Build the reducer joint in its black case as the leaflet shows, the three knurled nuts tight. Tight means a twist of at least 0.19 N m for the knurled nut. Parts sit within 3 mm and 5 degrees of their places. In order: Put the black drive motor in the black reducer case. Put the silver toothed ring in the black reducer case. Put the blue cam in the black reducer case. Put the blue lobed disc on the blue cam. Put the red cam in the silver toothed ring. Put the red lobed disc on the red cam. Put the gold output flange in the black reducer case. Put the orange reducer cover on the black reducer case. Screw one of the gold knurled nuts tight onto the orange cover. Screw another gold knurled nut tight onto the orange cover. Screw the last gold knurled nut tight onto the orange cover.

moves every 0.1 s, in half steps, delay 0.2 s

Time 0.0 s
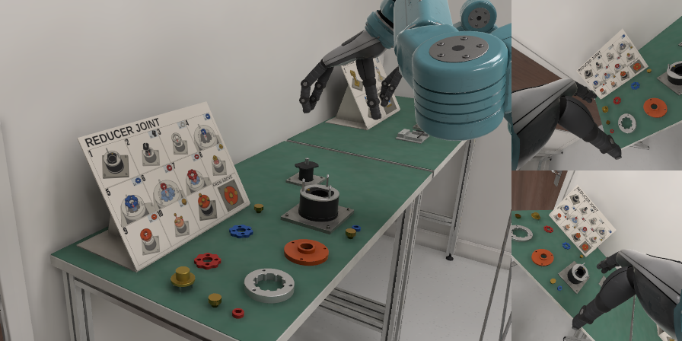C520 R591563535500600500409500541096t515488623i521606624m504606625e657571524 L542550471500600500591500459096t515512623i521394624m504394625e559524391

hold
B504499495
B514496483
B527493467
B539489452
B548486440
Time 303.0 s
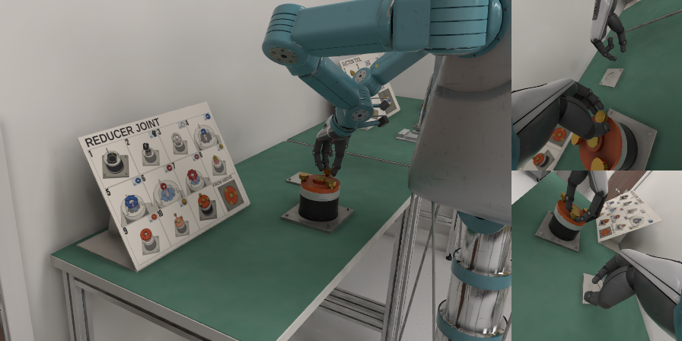C520 R565618616500600500412500452010t516529624i515565626m507543574e636526609 L553614567500600500565500424026t515474624i524433625m506433625e523532506

L500500503500390503500
L500500503500390503500
L502500501502400501500t500496500i500505500m500504500
L502500501502420501500e557540516
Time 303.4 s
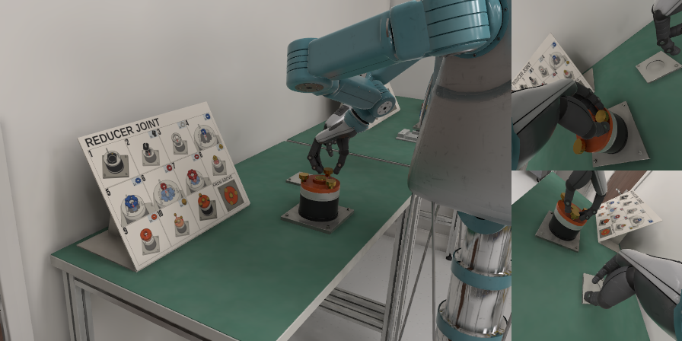C520 R565618616500600500412500452010t516529624i515565626m507543574e636525609 L553614567500600500600500504026t515474624i524433625m506433625e537543513

L500500500499448502500t500496500i500505500m500504500
L498502499499476502500i499501500m500501500
L498500499502504501500t501491498i499504499m500503499
L500500500502532501500t502484495i498507497m500505497
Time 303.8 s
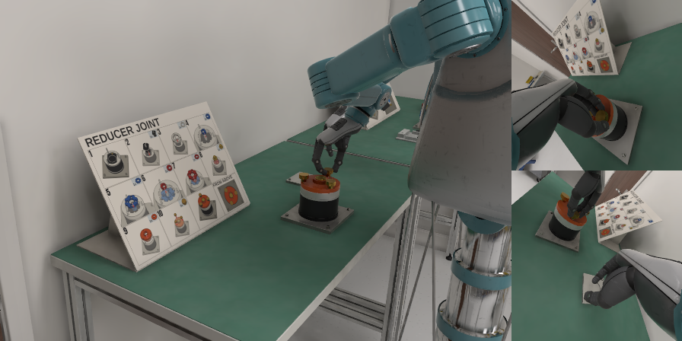C520 R565618616500600500412500452010t516529624i515565626m507543574e636525609 L553614567500600500590500543020t515471625i524437626m506437625e546549516

L499500502500560500500t502483494i499508497m500507497
L497500500500586500500t502482494i499510497m499508497
L497500500500602500500e429466465
L497500500500608500500m500507498
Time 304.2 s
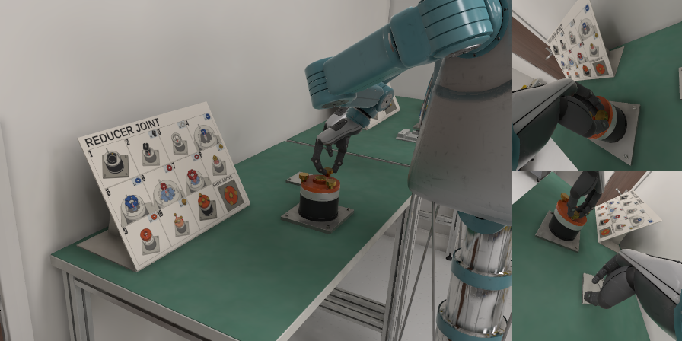C520 R566618616500600500412500452010t516529624i515565626m507543574e636525609 L554614567500600500599500515017t515469624i524437625m507438624e538547512

L499500502500610500500e429452455
L499500502500610500500
L499500502500612500500e439446452
L499500502498612499500
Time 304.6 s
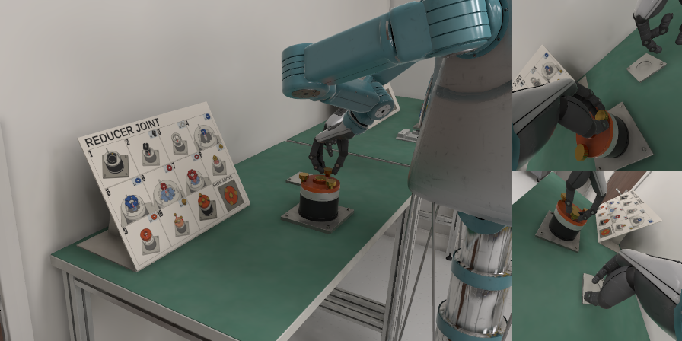C520 R565618616500600500412500452010t516529624i515565626m507543574e636525609 L553614567499600500581501441016t515469624i525438625m507438625e524538503

L500500500498610499500e459440464
L502500501500610497500
L503502500500612497500e498416520
L504502501501610498500
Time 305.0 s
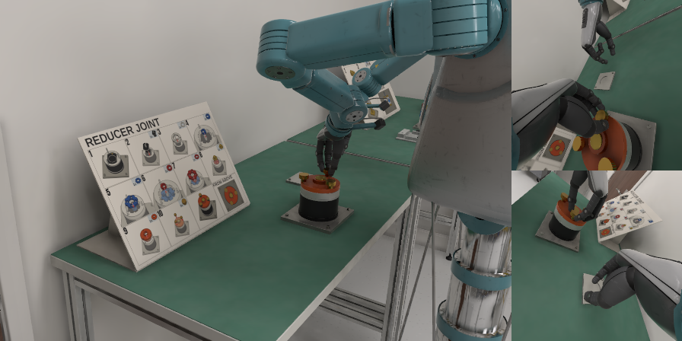C520 R565618616500600500412500452010t516529624i515565626m507543574e636525609 L553614567499600500513500401016t515469624i525438625m507438625e515525497

L502500504501594498500
L502498501500564497500e539458552
L500500500498542499500
L501500498497532500500e509504511
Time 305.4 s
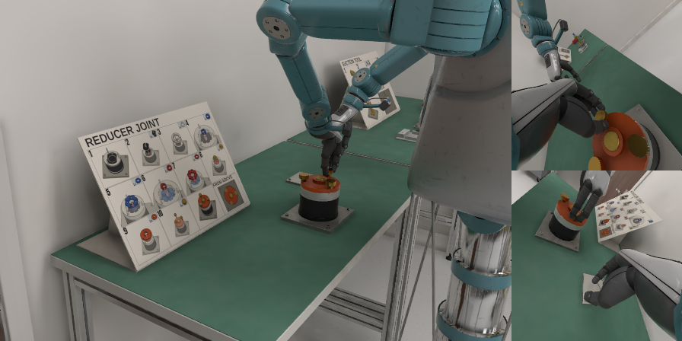C520 R565618616500600500412500452010t516529624i515565626m507543574e636526609 L553614568500600501444501417016t515470624i525438625m507439625e522510508

L503500500499530502500t501487496i498506498m499504498
L501500498500530500500
L501500498500530500500
L503500500500542500500t501488497i499507498e507520507
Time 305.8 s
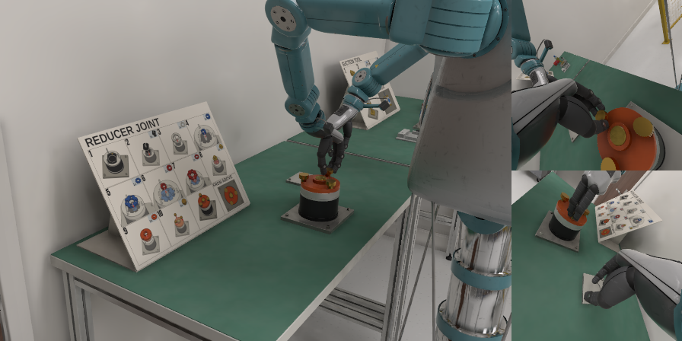C520 R565618616500600500412500452010t516529624i515565626m507543574e636525609 L553614568500600500426500433017t515470624i524438625m506438625e523511510

L503500502500572500500e510548507
L503500502500598500500t501486496i499508498e525572517
L502500501499608502500t502483495m500505498e547582531
L500500500499600502500t501490497i499505498m500503499e561578538
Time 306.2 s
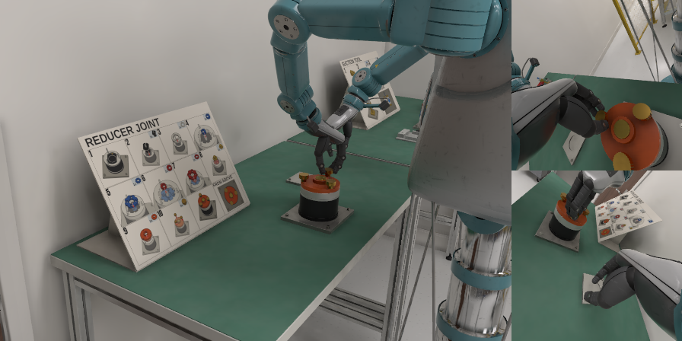C520 R565618616500600500412500452010t516529624i515565626m507543574e636525609 L553614568500600501405500470017t515470624i524438625m506438624e526520512

L500500500499580502500t500498500i500501500m500501500e563560535
L501500498500554500500t500501500i500499500m500499500
L501500498500526500500t500502500i500499500m500498500
Lt500502500i500498500m500498500
